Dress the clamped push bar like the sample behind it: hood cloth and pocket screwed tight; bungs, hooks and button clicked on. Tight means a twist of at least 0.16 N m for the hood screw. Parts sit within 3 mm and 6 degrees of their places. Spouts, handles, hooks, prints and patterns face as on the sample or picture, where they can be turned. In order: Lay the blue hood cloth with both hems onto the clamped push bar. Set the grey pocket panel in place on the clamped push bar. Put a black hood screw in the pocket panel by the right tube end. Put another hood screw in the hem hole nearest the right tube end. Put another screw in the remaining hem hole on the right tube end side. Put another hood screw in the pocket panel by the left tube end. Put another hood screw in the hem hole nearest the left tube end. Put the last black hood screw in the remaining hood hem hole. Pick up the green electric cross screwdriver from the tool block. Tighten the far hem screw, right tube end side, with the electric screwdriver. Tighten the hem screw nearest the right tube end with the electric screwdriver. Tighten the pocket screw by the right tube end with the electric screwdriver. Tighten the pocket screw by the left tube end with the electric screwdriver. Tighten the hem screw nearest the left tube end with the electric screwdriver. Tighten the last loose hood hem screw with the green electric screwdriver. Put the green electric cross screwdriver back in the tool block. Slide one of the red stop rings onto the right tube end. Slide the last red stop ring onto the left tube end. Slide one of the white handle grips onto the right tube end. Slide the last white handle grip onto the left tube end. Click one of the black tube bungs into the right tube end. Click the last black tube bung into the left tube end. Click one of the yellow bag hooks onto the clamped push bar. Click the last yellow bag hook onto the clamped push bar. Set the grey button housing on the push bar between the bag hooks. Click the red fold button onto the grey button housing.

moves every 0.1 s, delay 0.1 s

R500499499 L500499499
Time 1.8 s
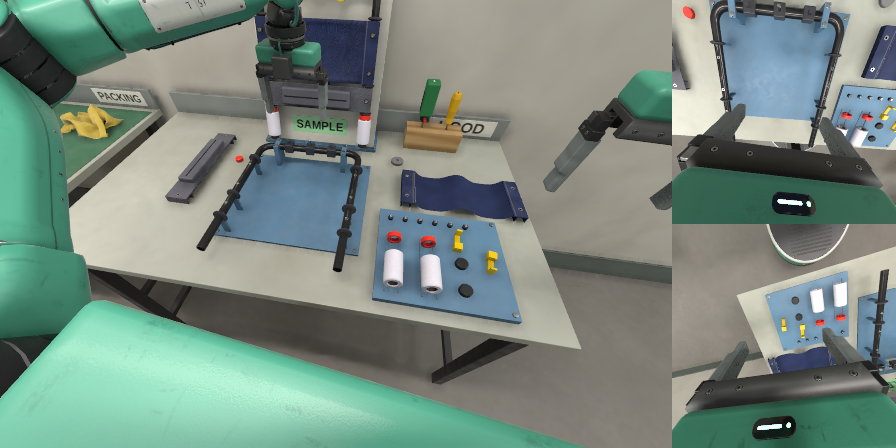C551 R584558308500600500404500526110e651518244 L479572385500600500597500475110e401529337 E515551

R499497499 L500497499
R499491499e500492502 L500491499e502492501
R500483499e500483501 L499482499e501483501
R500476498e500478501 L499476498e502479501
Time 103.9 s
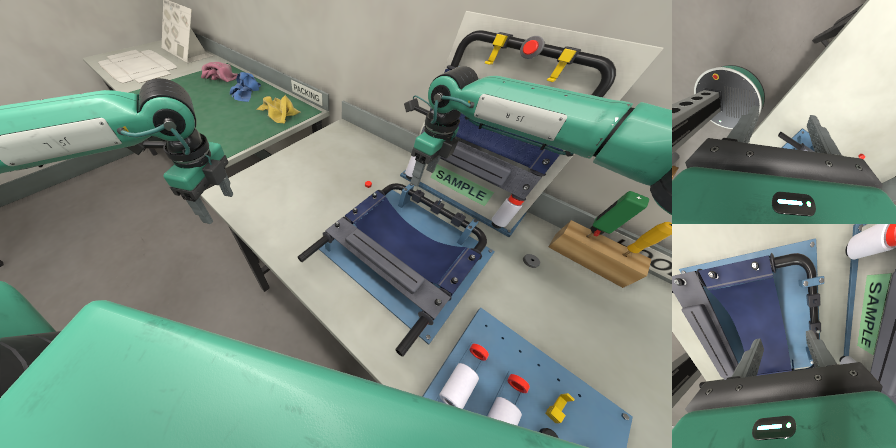C551 R560611378499600501570500571064e617547302 L437605345500600500526500597072e356548300 E515551

R546479477
R545479477
R545479477
R545480477
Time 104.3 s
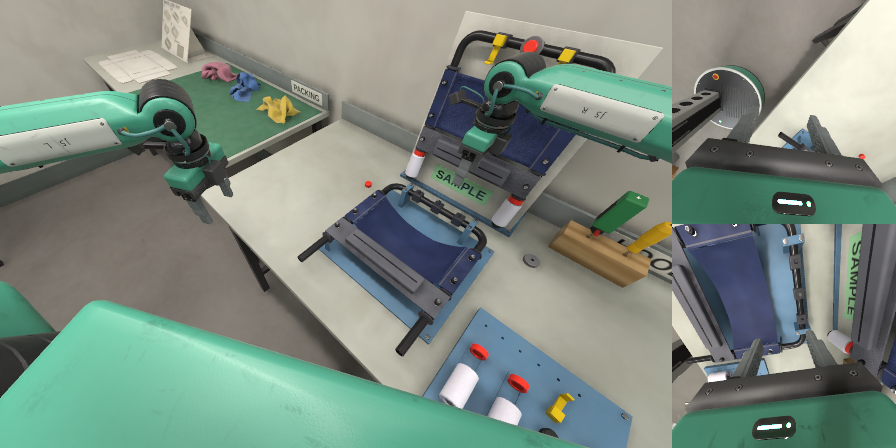C551 R582601367499600500570500571064e636543285 L437605345500600500526500597072e356548300 E515551

R545480477
R545480477e522493469
R546479477e520493469
R546479477e518495470
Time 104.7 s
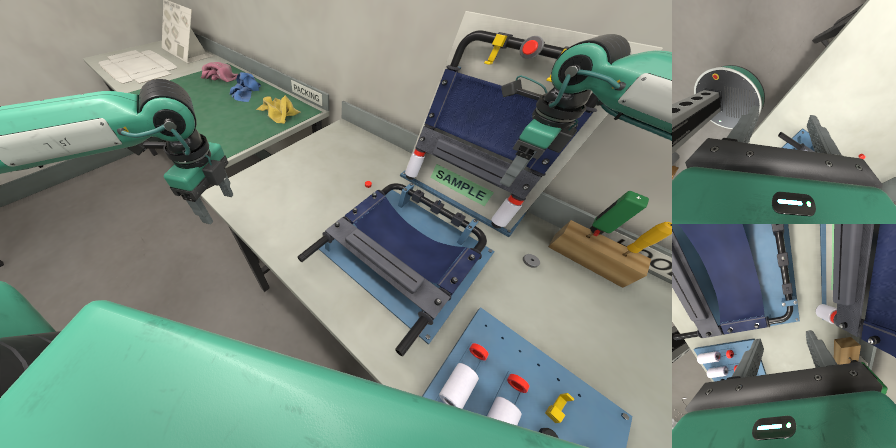C551 R603592357499600500570500571064e646540271 L437605345500600500526500597072e356548300 E515551

R546479477
R545479477
R546480480
R548481485
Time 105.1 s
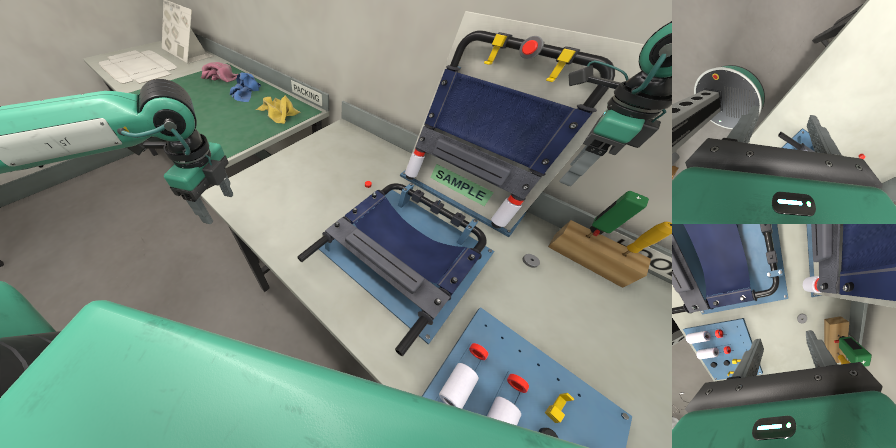C551 R621584349499600500570500571064e652539260 L437605345500600500526500597072e356548300 E515551

R549482493
R551484500
R550487507e496494506
R549489513e492493515
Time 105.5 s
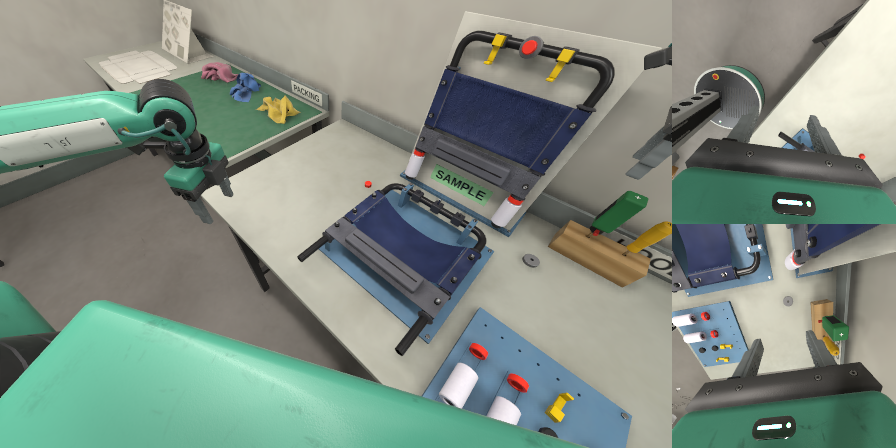C551 R643576346499600500570500571064e655539254 L437605345500600500526500597072e356548300 E515551

R549489517e488493523
R549493518
R547503517
R542516516
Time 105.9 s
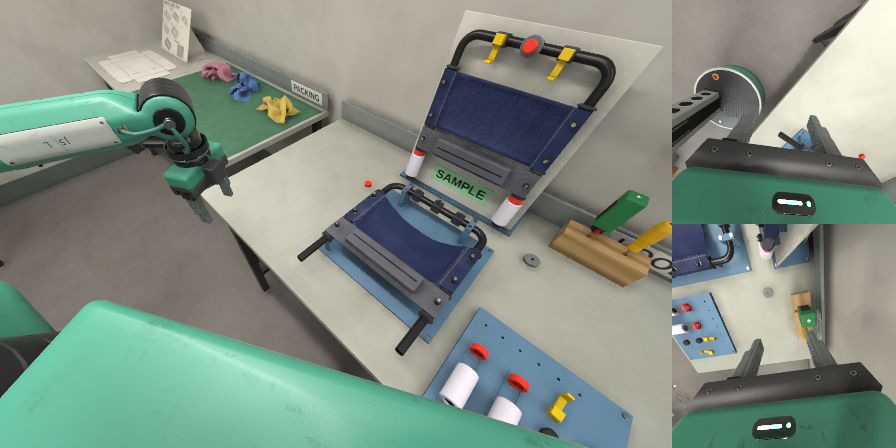C551 R668572354499600500570501571064e649536265 L437604345500600500526500597072e356548300 E515551

R529533511
R514546506
R505550501
R500544499501501500500
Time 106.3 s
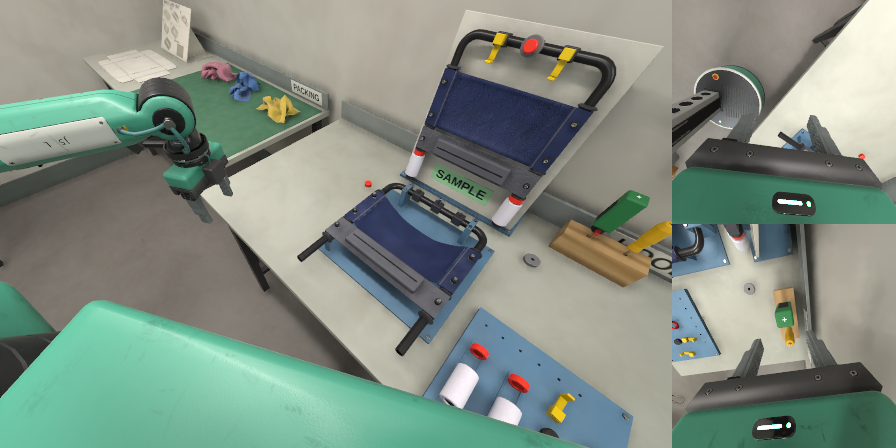C551 R679588358500600499570500571064e648544269 L437604345500600500526500597072e356548300 E515551

R499534499
R499523500
R499514500
R499508499
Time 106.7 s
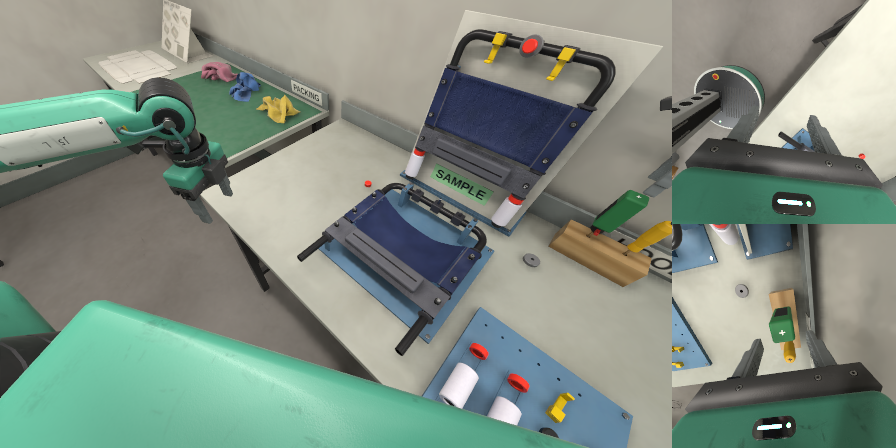C551 R679601358499600500571500570064e649548269 L437604345500600500526500597072e356548300 E515551

R499504498
R499501499
R500500499
hold
